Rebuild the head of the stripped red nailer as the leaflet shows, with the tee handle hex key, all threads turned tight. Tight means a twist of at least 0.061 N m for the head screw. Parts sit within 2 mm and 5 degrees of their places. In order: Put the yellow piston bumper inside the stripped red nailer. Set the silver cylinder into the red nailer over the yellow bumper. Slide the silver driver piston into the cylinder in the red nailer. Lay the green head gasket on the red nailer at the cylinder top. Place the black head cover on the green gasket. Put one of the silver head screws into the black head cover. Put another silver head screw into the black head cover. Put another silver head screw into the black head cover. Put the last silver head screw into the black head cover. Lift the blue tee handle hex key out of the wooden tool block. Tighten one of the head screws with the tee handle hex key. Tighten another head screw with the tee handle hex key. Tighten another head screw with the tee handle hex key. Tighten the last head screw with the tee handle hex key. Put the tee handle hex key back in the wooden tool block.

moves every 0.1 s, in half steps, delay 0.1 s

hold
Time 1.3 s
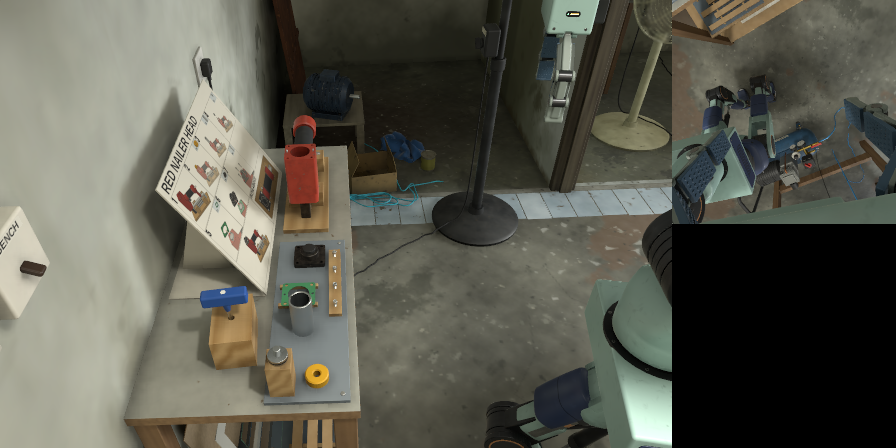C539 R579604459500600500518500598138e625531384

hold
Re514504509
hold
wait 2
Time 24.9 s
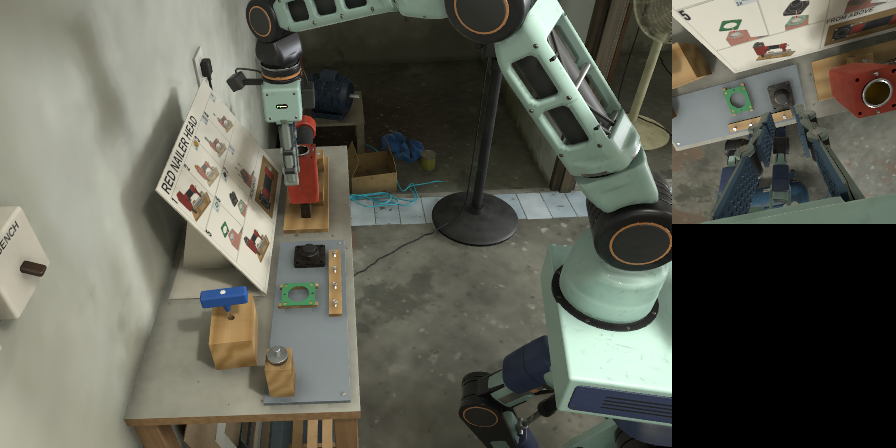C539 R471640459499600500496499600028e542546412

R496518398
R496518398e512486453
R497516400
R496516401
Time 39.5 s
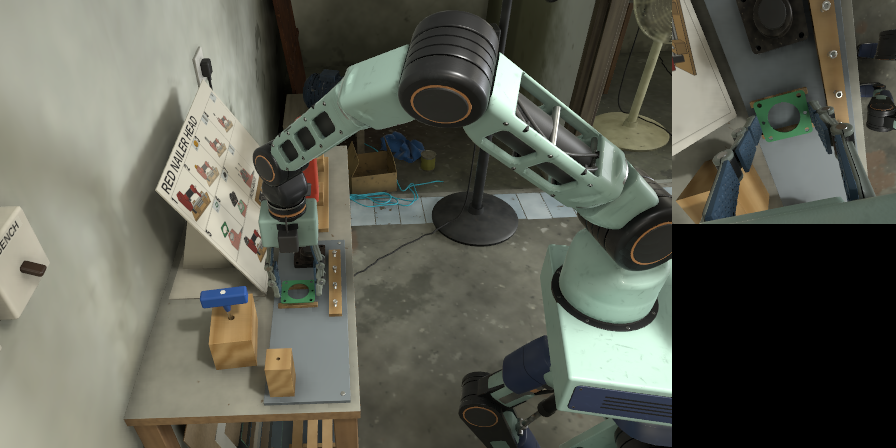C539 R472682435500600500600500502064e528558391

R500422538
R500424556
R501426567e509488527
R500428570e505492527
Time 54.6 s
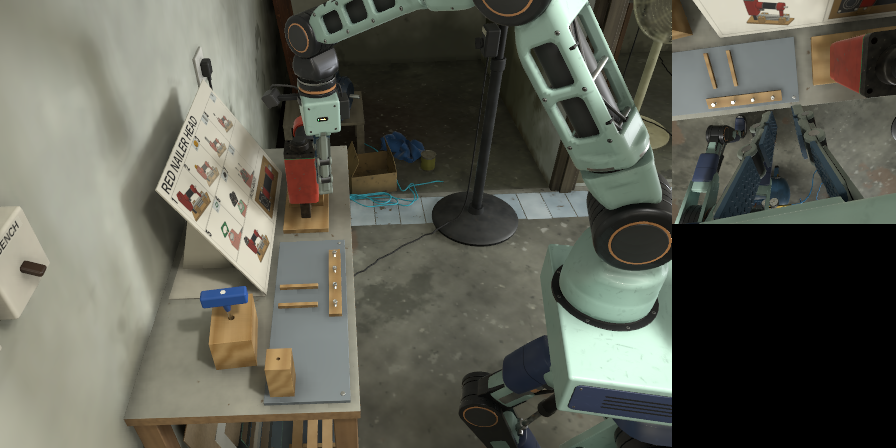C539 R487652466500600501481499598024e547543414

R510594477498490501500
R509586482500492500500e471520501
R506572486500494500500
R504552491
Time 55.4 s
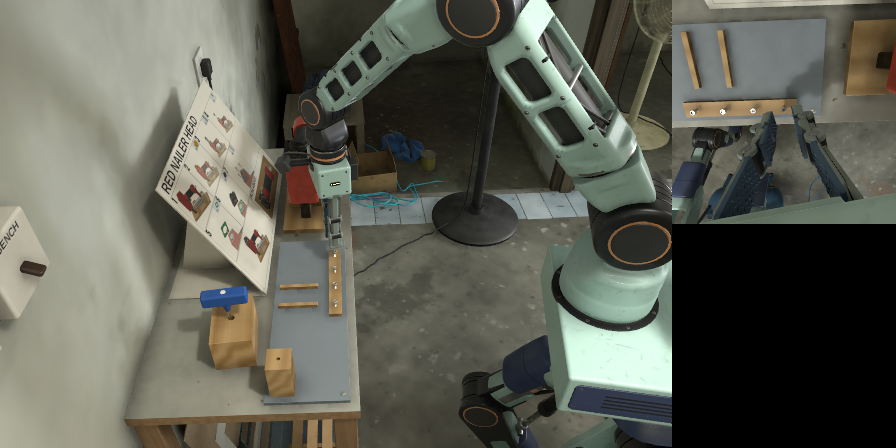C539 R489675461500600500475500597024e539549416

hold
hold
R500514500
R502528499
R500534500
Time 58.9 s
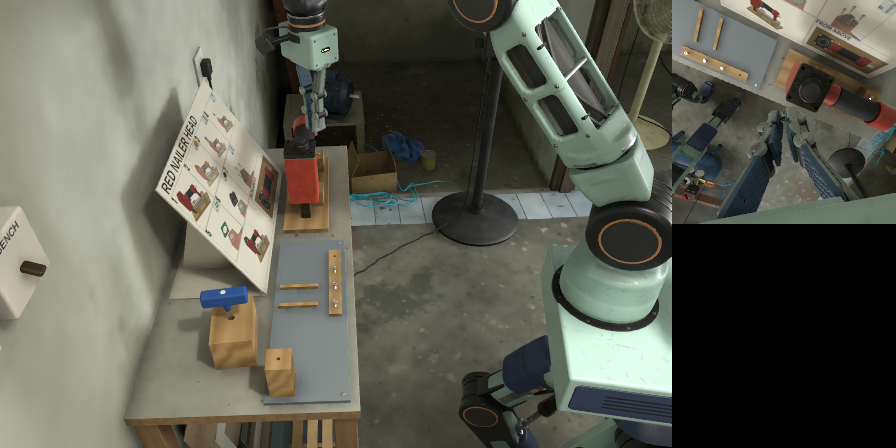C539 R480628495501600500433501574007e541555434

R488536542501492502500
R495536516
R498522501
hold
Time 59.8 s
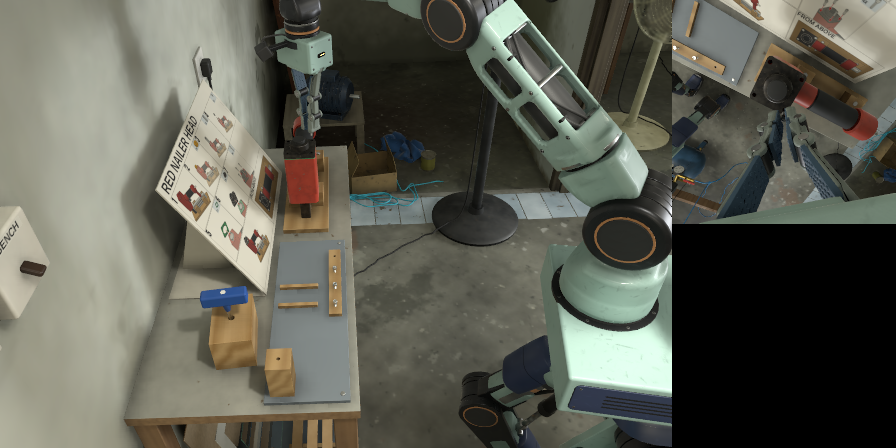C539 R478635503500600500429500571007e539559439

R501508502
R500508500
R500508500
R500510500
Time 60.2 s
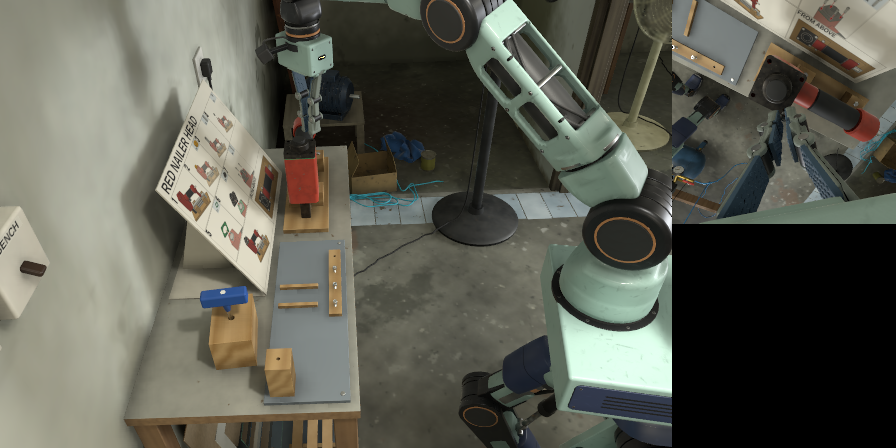C539 R479637503500600500429500571007e538560439

R500510500
R500510500
R500510500
R500510500
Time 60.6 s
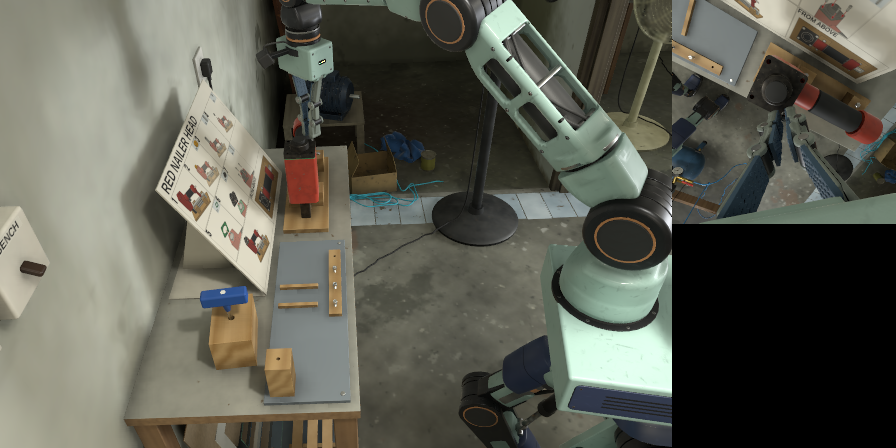C539 R479639503500600500429500571007e538560439

R500510500
R500508500
hold
R500502500
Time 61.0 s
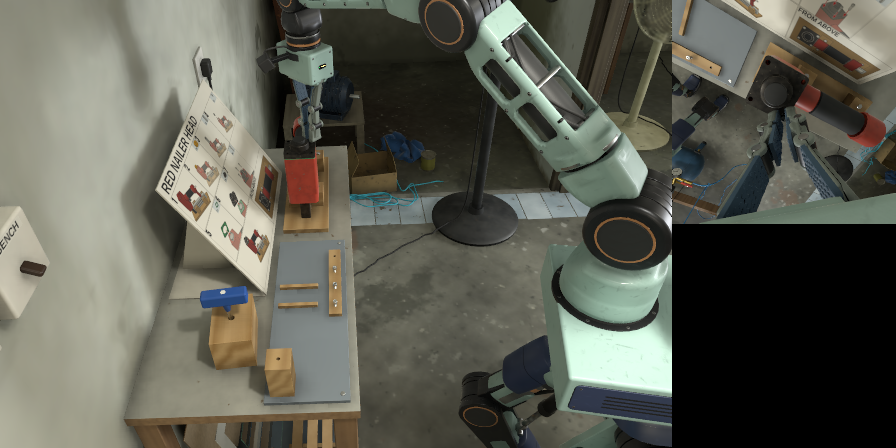C539 R478641503500600500429500571007e538560439

hold
hold
R500500500500500500510
hold
hold
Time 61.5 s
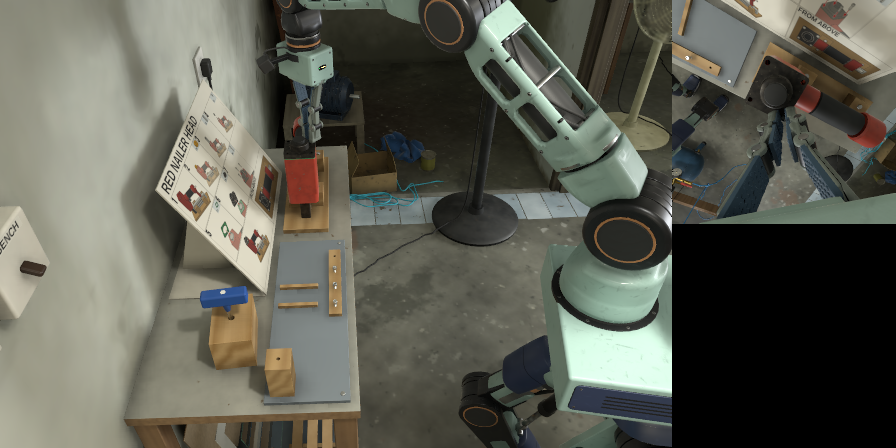C539 R478641503500600500429500571010e538560439

hold
hold
hold
R501482497
R503462492500500500506
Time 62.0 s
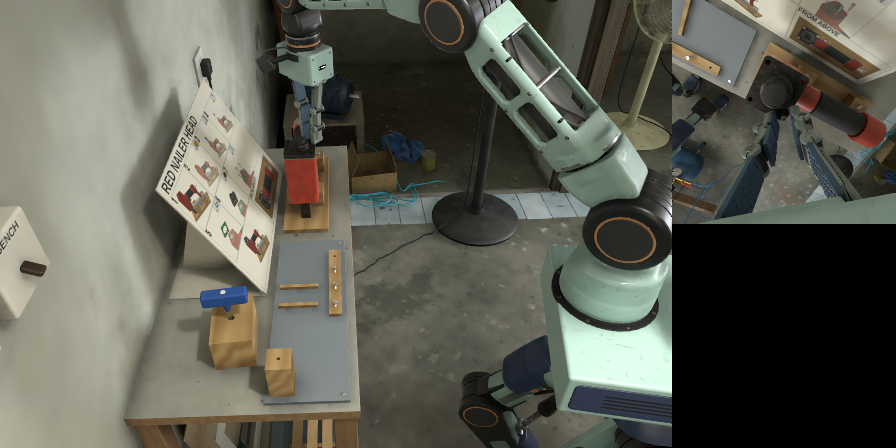C539 R478641503500600500429500571017e538560439

R507454467
R512458437
R515472413
R518494405
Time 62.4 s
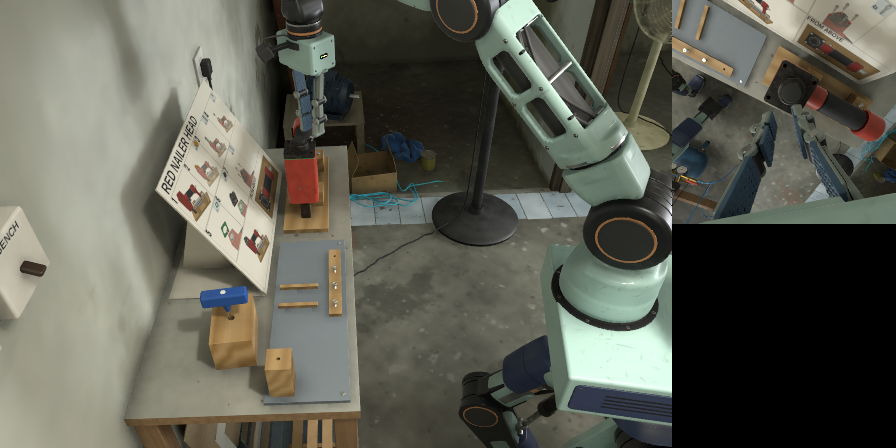C539 R480632493500600501429499571023e544550429

R519520407
R516540410
R515560425
R512574437e501492472
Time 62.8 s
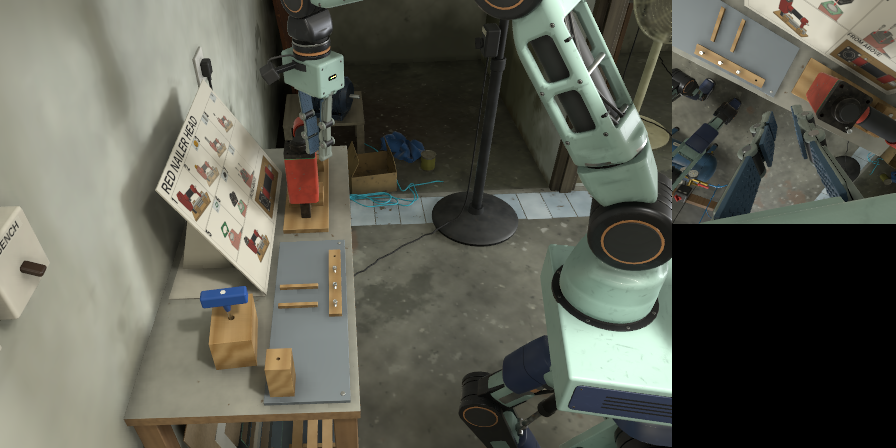C539 R484638473500600501429499571023e550542419

R511582443
R510582445
R512584444
R511582447
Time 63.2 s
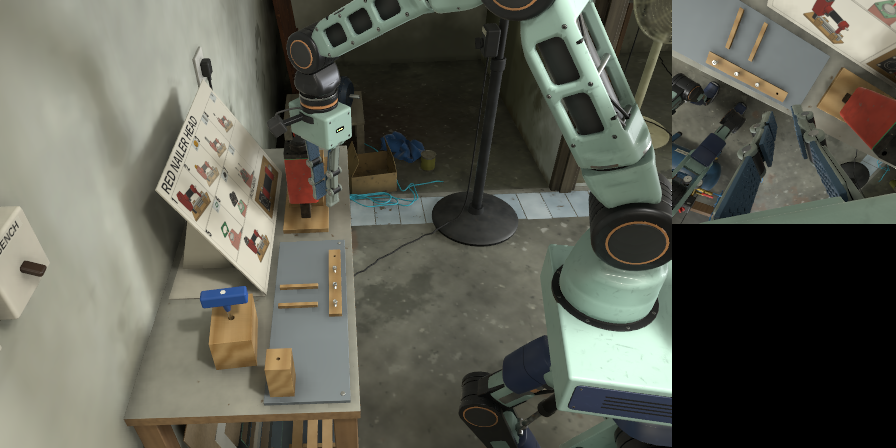C539 R487656461500600501429500571023e549542415

R509576452
R508568460
R505550475
R502534487
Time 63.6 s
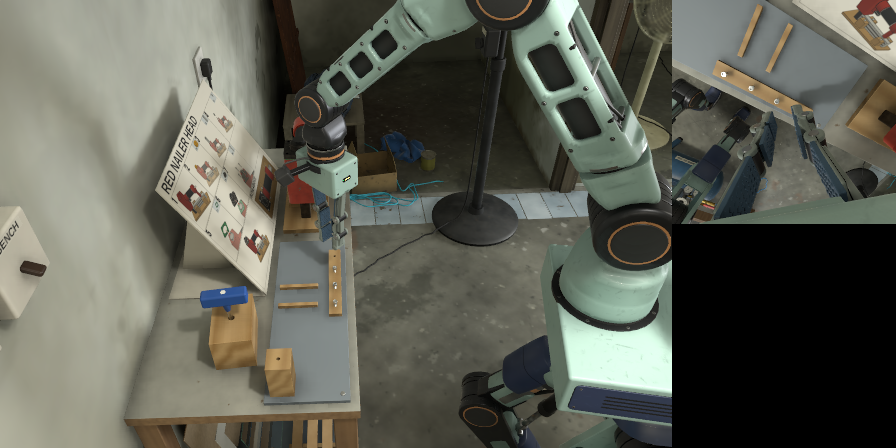C539 R489672451500600500429500571023e544545414

R502518495
hold
hold
hold
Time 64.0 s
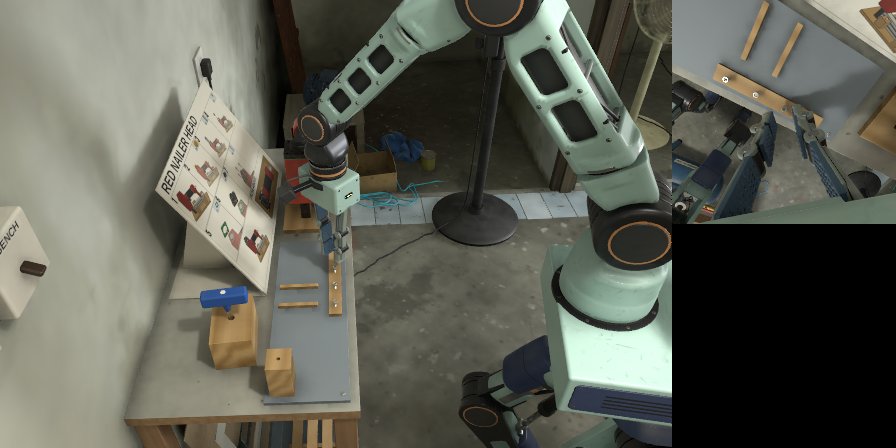C539 R489675450500600500429500571023e543546414

R500514500
R500528500
R500534500
R500532500
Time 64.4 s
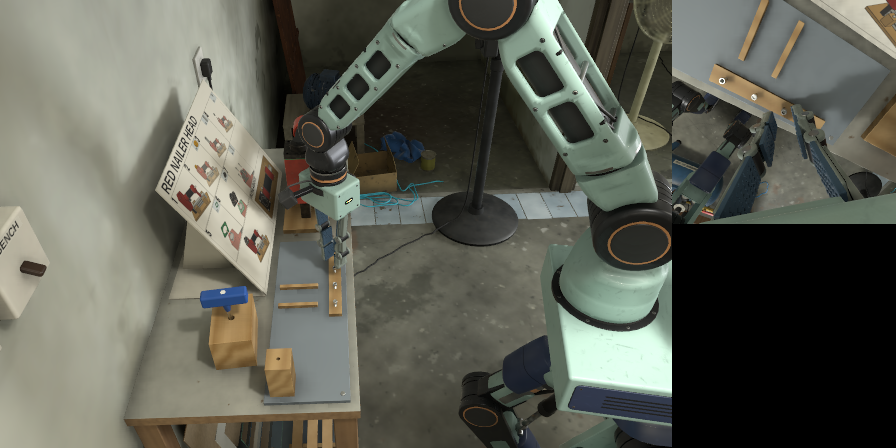C539 R489680450500600500429500571023e541548415

R500526500
R500516500
R500508500
hold
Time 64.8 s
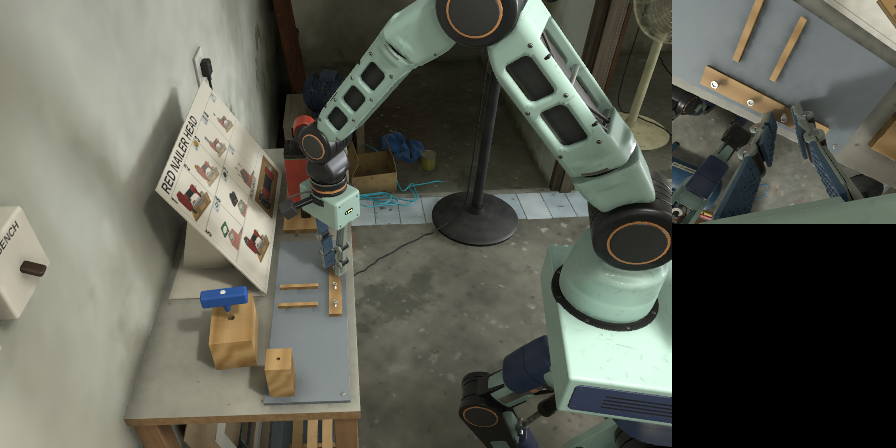C539 R489684450500600500429500571023e539549416

hold
R500498500500498500477
hold
hold
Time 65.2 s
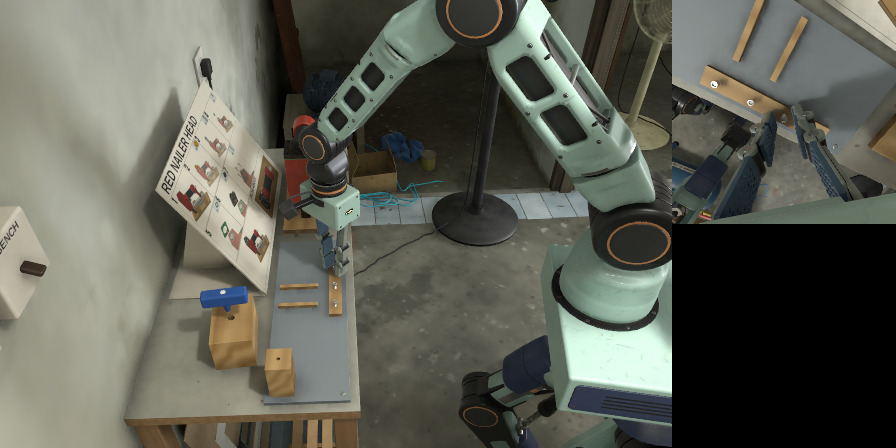C539 R489684450500600500429500570016e539549417

hold
hold
hold
hold
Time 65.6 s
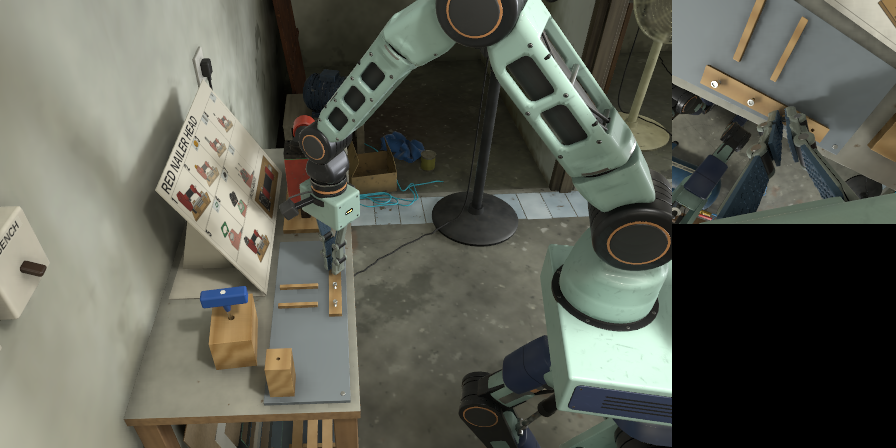C539 R489684450500600500429500570007e539549417

hold
R500486500
R501468502
R495444512e521480489
R485424524e524480490
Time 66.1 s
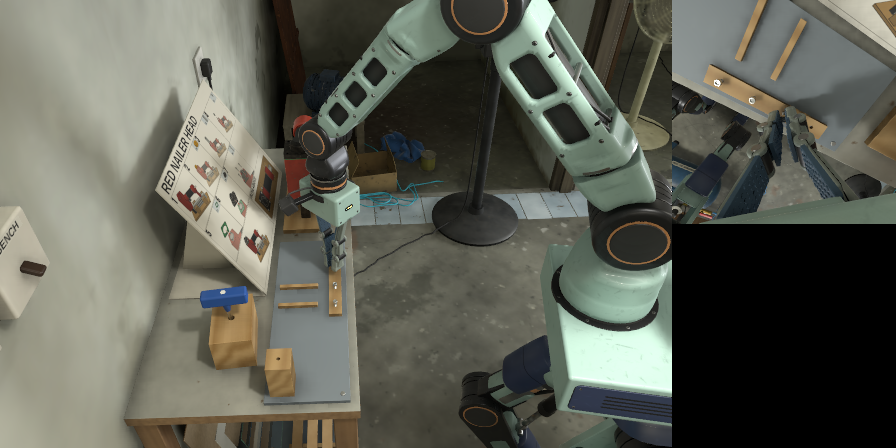C539 R489679450500600500429500570007e542547415

R478414536e522484500
R476410544e517490507
R474410550e512496510
R474410550e506500511
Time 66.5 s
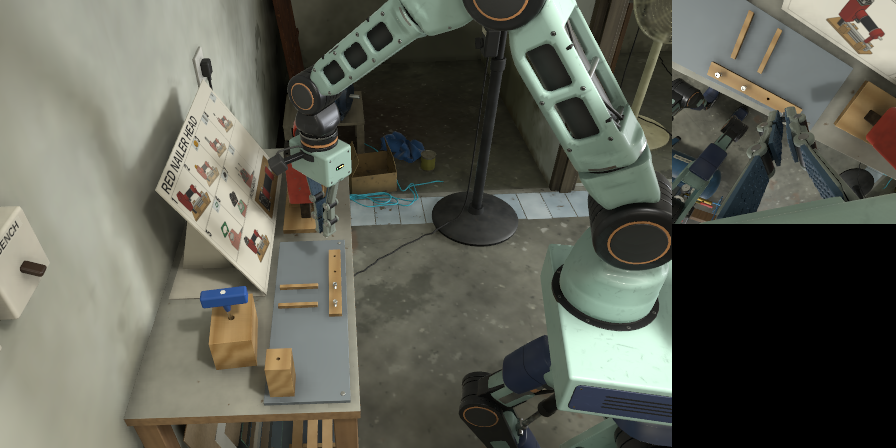C539 R484660458500600500428500570007e546544416

R472410551
R472410551
R472410551
R471416552
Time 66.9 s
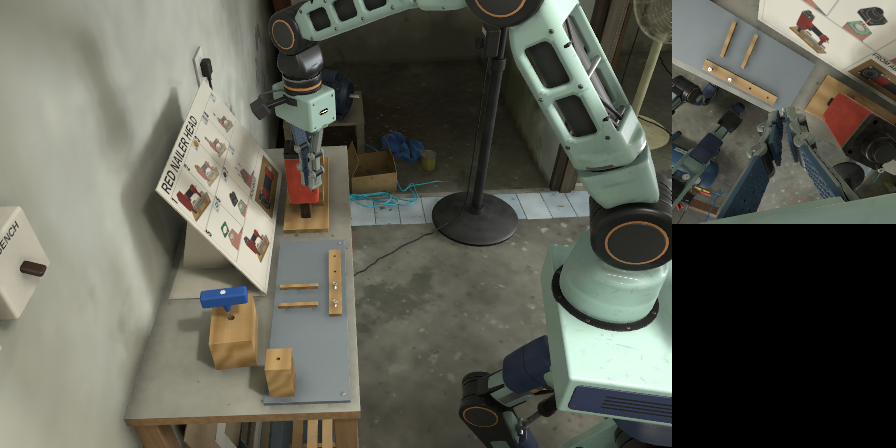C539 R478640469500600500428500570007e546545419

R463440567
R456470580
R457502577
R465526563
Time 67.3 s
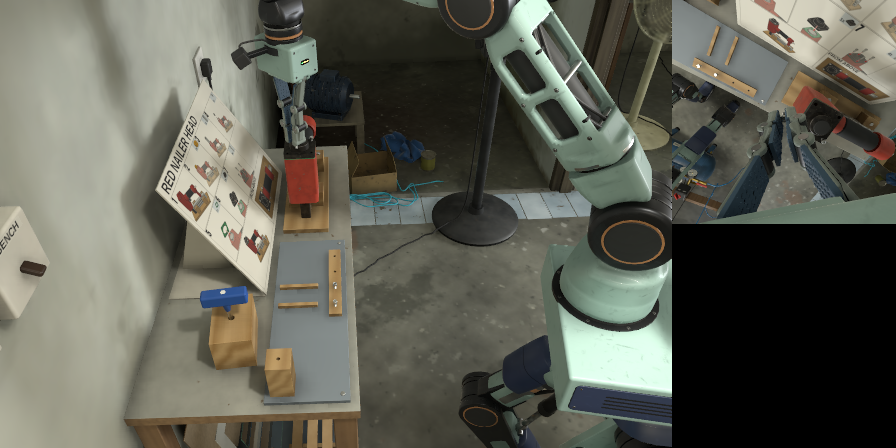C539 R470628484501600500429501570007e537556430

R478536536
R491534514
R499520503
R500506500
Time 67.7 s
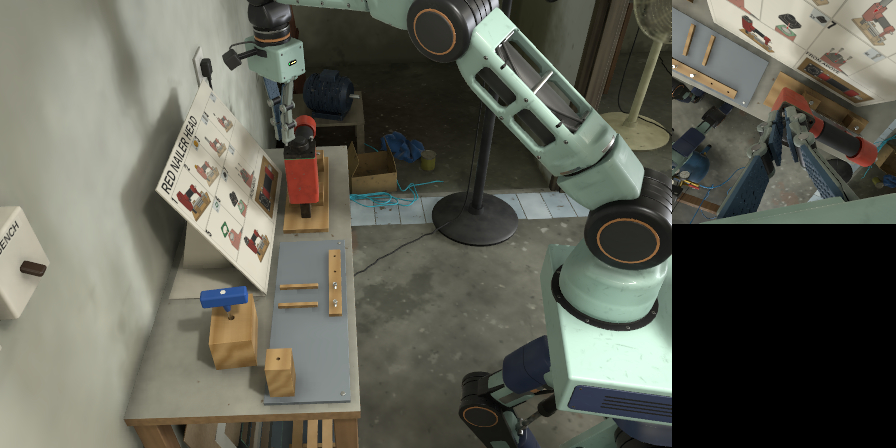C539 R467635491500600500429500570007e534561434

hold
hold
R500502500
R500506500
R500508500
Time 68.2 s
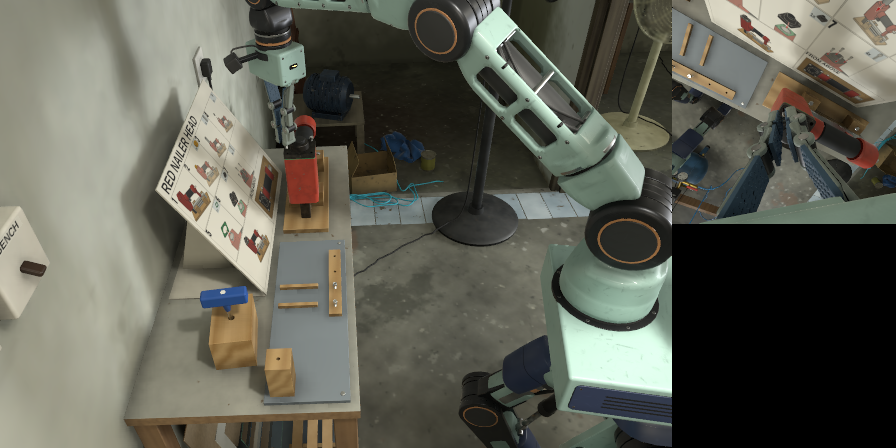C539 R467635491500600500429500570007e534561434

R498510501
R500510500
R500510500
R499508498
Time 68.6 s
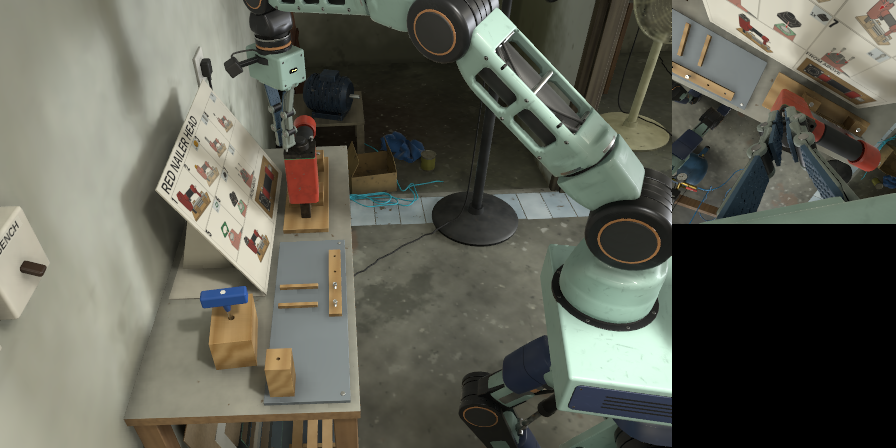C539 R466638491500600500429500570007e534561434

R499510498
R500510500
R501508502
R500508500
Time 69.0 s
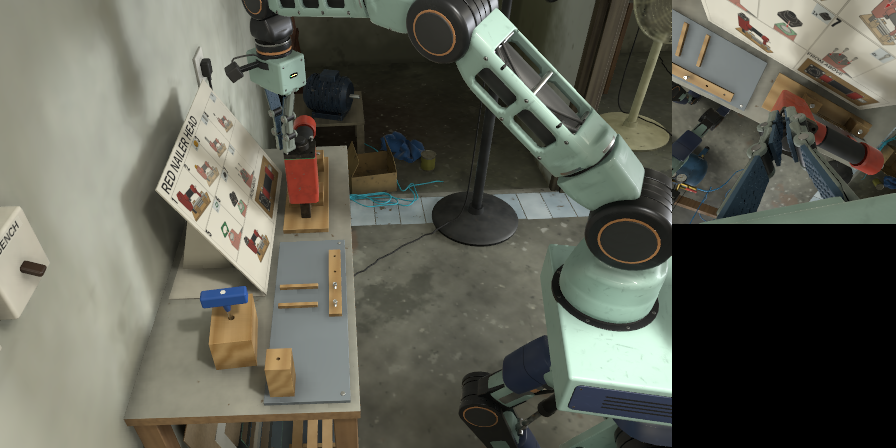C539 R466640491500600500429500570007e533562434

R500510500
R500508500
hold
hold
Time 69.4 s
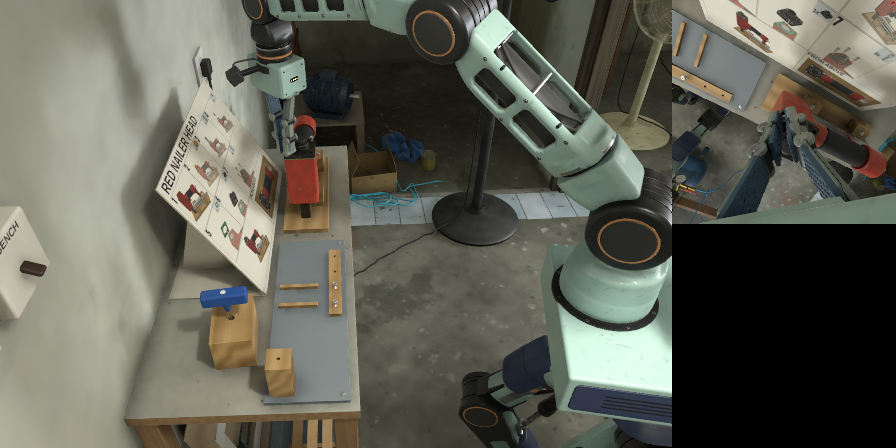C539 R466641491500600500429500570007e533562434

R500500500500500500510
hold
hold
R500500500
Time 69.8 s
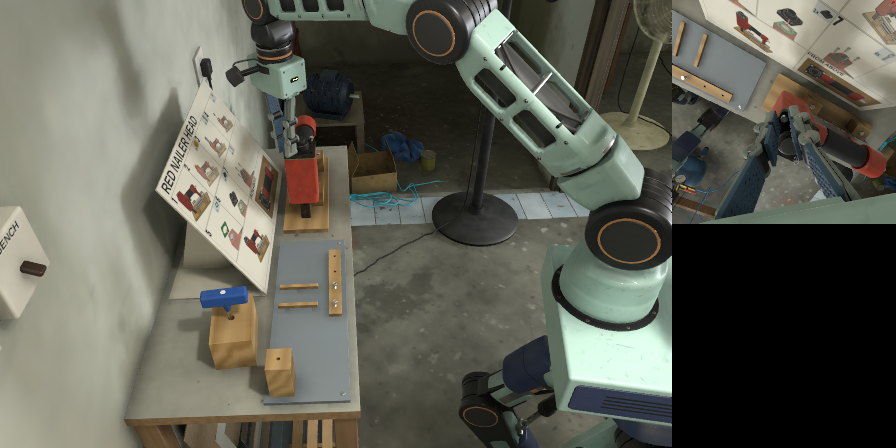C539 R466641491500600500429500570017e533562434

hold
hold
R502482499
R503464494500502500506
R513454468500508500500
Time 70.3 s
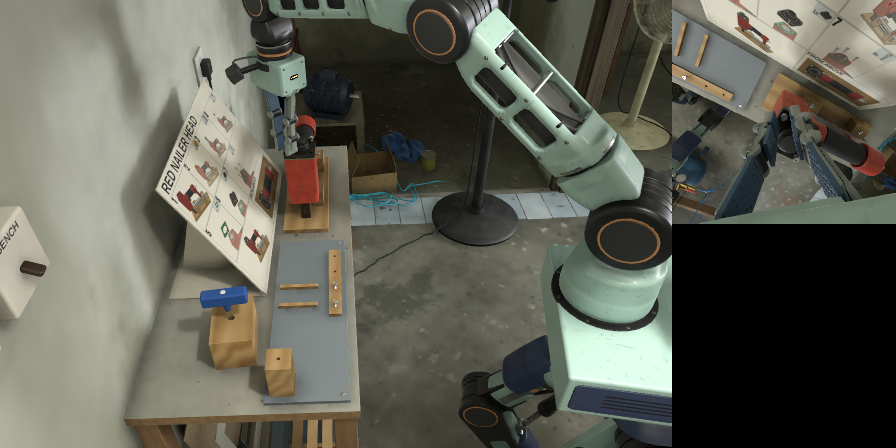C539 R467637490500600500429500570018e534560434

R524460442500514500500
R533480422500524500500
R539510414499530498500e537446433
R536540418499532498500e529460440
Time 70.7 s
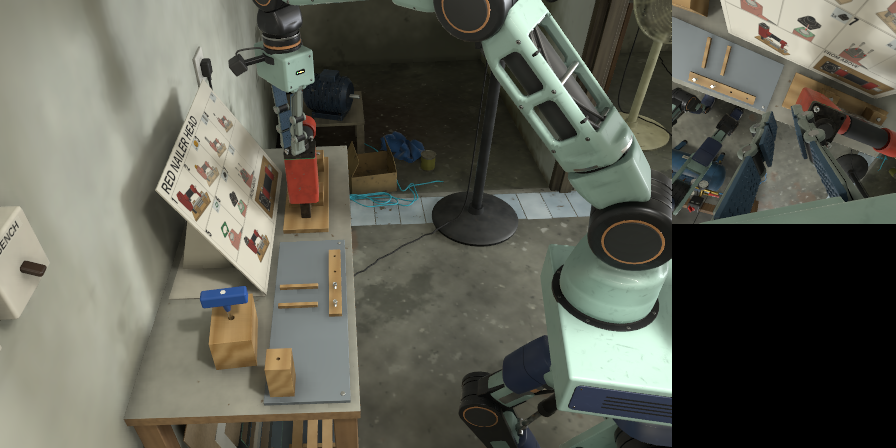C539 R474634475500600500442500581023e542548421

R530556428500532500500
R528566433497534499500
R528572433497534499500
R526572437500532500500
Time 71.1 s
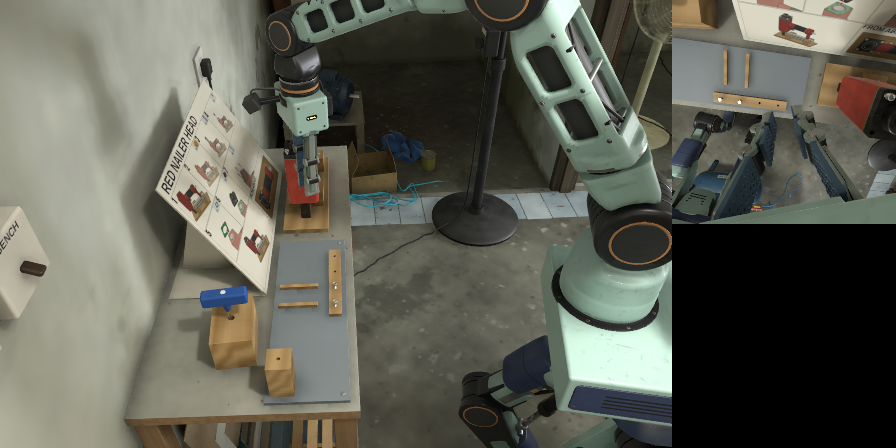C539 R480648459500600500464500593023e546543413

R527572439500532500500
R528572438499532498500
R527572436499532498500
R522566443500526500500
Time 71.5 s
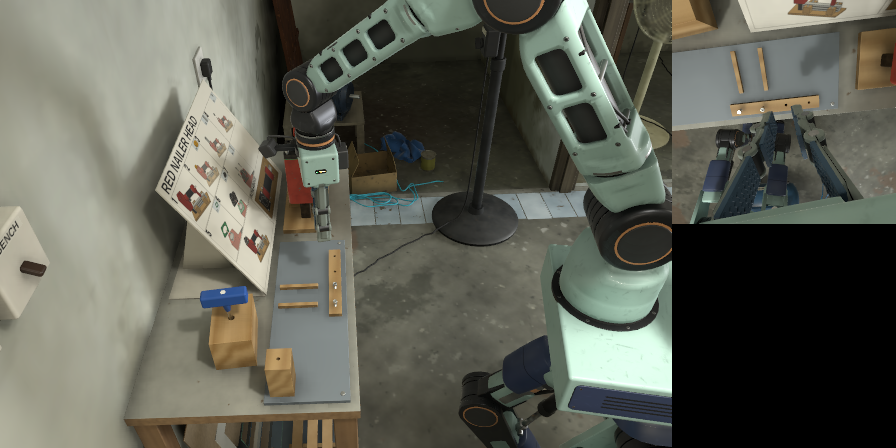C539 R486664445500600500489500599023e546543407

R520558456500518500500
R514546470498510501500
R506532486
R502516495
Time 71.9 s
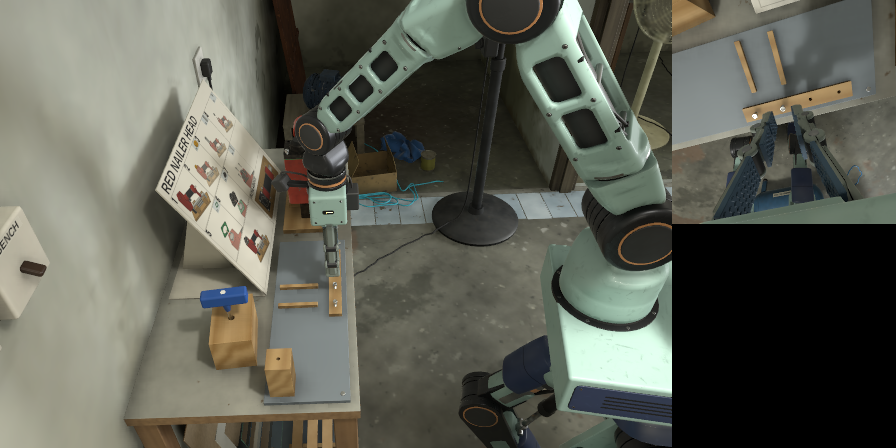C539 R489675438500600500497500600023e544544405

hold
hold
hold
R500514500
R502528499
